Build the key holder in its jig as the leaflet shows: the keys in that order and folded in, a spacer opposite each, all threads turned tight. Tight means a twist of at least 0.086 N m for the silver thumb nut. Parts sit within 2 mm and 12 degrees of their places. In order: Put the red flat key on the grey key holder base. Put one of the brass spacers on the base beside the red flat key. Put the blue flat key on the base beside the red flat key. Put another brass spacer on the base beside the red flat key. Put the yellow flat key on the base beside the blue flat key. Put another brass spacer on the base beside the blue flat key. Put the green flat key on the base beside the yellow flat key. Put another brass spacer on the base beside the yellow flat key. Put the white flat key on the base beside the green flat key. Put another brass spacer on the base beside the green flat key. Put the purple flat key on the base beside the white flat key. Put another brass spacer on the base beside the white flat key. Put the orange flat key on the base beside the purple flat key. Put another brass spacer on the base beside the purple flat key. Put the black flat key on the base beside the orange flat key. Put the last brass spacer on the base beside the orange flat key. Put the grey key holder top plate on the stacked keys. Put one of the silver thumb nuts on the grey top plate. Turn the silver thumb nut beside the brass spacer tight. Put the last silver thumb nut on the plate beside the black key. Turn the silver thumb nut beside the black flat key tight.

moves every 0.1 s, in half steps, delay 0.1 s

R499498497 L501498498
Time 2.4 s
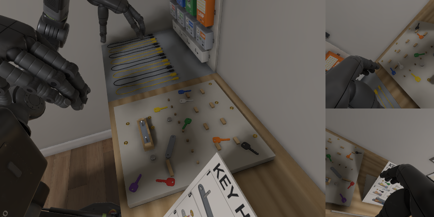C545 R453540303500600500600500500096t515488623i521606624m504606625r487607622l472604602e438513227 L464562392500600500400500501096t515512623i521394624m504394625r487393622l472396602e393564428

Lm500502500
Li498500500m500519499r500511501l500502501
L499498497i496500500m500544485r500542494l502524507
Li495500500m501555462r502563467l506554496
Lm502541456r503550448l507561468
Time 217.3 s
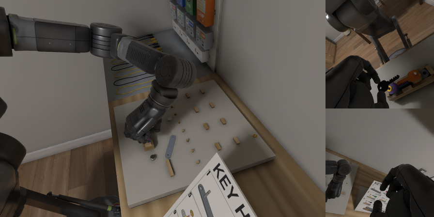C545 R457493312500600500600500500011t518529606i517565608m506544574r490540566l479539560e442473240 L475612336501600500596499529007t517469607i518438608m507455563r490457556l478458551e449564396

Lt500498498i501505498
Lt500499499i501504499m500500501r499501501l500500501
Li501504498m500500502r500501502l501501502
Lm500500503
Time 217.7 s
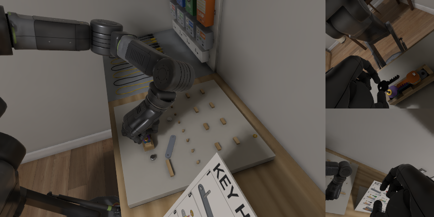C545 R457493312500600499600500500011t518529606i517565608m506544574r490540566l479539560e443472239 L474612336500600500597500523007t517470607i518438608m507455564r490458557l478459552e450562396

Lr500501502
hold
L498498495
hold
hold
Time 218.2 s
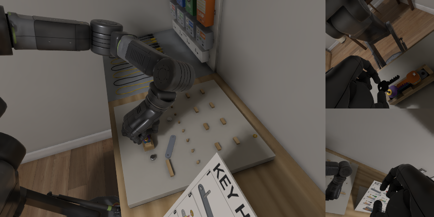C545 R457493312500600499600500500011t518529606i517565608m506544574r490540566l479539560e443472239 L474612336500600500597500523008t517470607i518438608m507455566r490459559l479459553e450562395

hold
L498498499
L501502503
L502504505500498500500
L502508507
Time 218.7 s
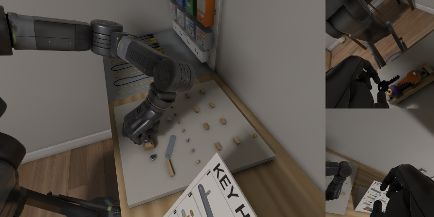C545 R457493312500600499600500500011t518529606i517565608m506544574r490540566l479539560e443472239 L474613336500600500597500524008t517470607i518438608m507455566r490459559l479459553e450562395

L502508505499498497500
L502508505501498498500
L502508501500498500500
L498506499
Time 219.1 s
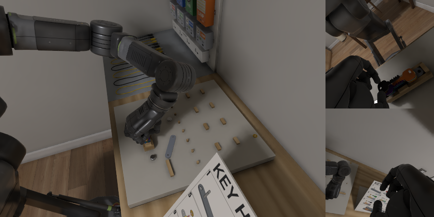C545 R457493312500600499600500500011t518529606i517565608m506544574r490540566l479539560e443472239 L475615338500600500597500525008t517470607i518438608m507455566r490459559l479459553e450563396

L497504497
L499502497
L499502497
L499502497504500499500e505492498
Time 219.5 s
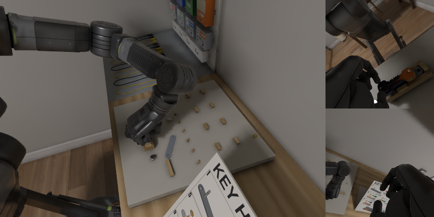C545 R457493312500600499600500500011t518529606i517565608m506544574r490540566l479539560e443472239 L475616337500600500597500525008t517470607i518438608m507455566r490459559l479459553e450563396

L497500497512500502500e517482489
L499500497520500505500
L498502495523500506500e525480471
L499502496520500505500e521478476
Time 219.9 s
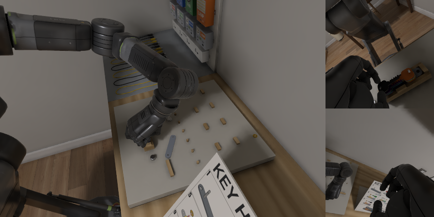C545 R457493312500600499600500500011t518529606i517565608m506544574r490540566l479539560e443473240 L475617338497599510597500525008t517470607i518438608m507455566r490459559l479459553e453561392

L499502497
L498502499e508488496
L496502499
L498500499494500498500
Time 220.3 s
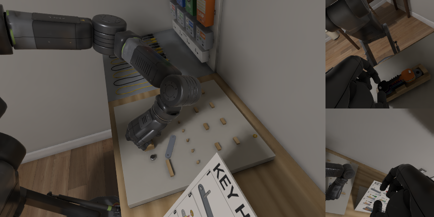C545 R457493312500600500600500500011t518529606i517565608m506544574r490540566l479539560e443472240 L475617337496599515597500525008t518470607i518438608m507455566r490459559l479459553e455558391

L497502501486500497500
L497502501480500495500
L497502501479500495500
L498500499483500494500
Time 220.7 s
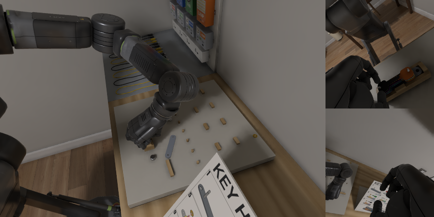C545 R457493312500600500600500500011t518529606i517565608m506544574r490540566l479539560e442473240 L475618337498600506597500525008t518470607i518438608m507455566r490459559l479459553e453558394

L498498499491500497500
hold
hold
hold
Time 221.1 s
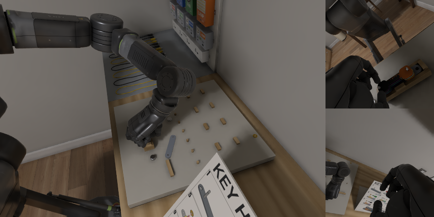C545 R457493312500600499600500500011t518529606i517565608m506544574r490540566l479539560e443473240 L475618337500600500597500525008t518470607i518438608m507455566r490459559l479459553e451559397

Lt500499499i500502499
Lt500501500i500501500
Li500499500
Lt500502500i500498500
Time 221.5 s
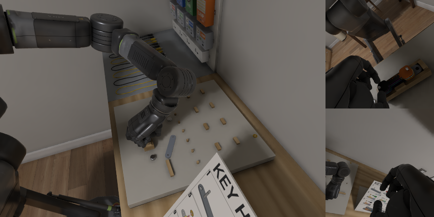C545 R457493312500600499600500500011t518529606i517565608m506544574r490540566l479539560e443473239 L475618337500600500597500525008t518470607i518438608m507455566r490459559l479459553e451559397

Lt500503500i500497500
Lt499504500i499494500m500501503r500500502l500501502
Lm500501505r500502503
Lt500501500m500500506r500502504l501502503
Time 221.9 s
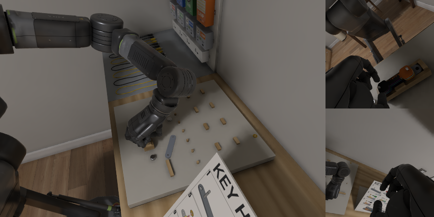C545 R457493312500600499600500500011t518529606i517565608m506544574r490540566l479539560e443473240 L475618337500600500597500525015t517474607i517433608m507456569r490459561l478460555e451559396

Lm500500505r500502503l501502503
Lr500500502
L496488499r500500502l500500502
L498472499
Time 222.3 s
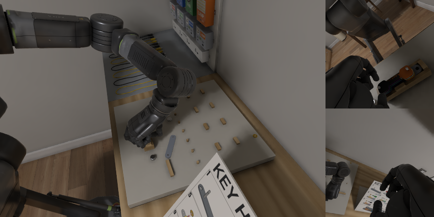C545 R457493312500600499600500500011t518529606i517565608m506544574r490540566l479539560e443473240 L475618337500600500597500525015t517474607i517432608m507456574r490461564l479462558e451559397

L504456499500492500500r500500502
L515450499500478500500r500499501l500499501
L536460500500454500500r500499501
L563478501500426500500e492490518
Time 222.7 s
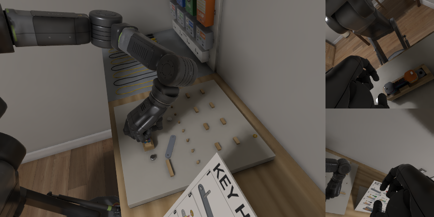C545 R457493312500600499600500500011t518529606i517565608m506544574r490540566l479539560e442473240 L477610337500600500594500534015t517474607i517432608m507456574r490460566l479461559e451557398

L582494503500404500500e488494521
L592498502500390500500e486498523
L597498502501382498500e480500527
L597498502501380498500e480500527
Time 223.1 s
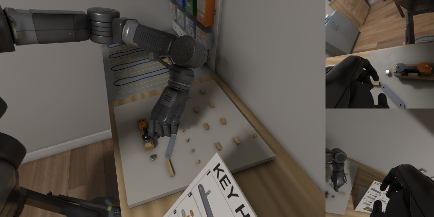C545 R457493313500600499600500500011t518529606i517565608m506544574r490540566l479539560e443472240 L496609338499600500546500589015t517474607i517432608m507456574r490460566l479461559e449555402

L599498502501380498500e483498524
L599496502499380497500e490494518
L599496502499384497500e497490509
L595496501499388496500e504488499
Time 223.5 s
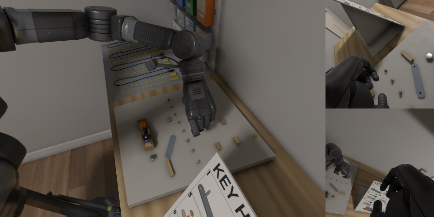C545 R457492313500600499600500500011t518529606i517565608m506544574r490540566l479539560e442473239 L512609339499600500478499598015t517474607i517432608m507456574r490460566l479461559e447555405

L589498499501392496500e513494486
L590496497501392496500e518518466
L592498498501390498500e527528446
L594500499501386498500
